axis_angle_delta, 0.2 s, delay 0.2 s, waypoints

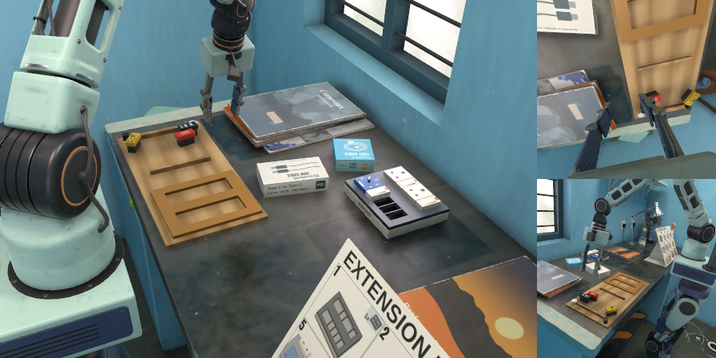R 406 448 112, -4 27 -96, -100 -8 1, 56. Base. Camera 63 -614 705, 32 75 -58, 92 -40 0

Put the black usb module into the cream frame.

position: -5.3 7.3 -0.6; rotation: 1.00 0.04 0.07 7.1
base: 0.0 0.0 0.0
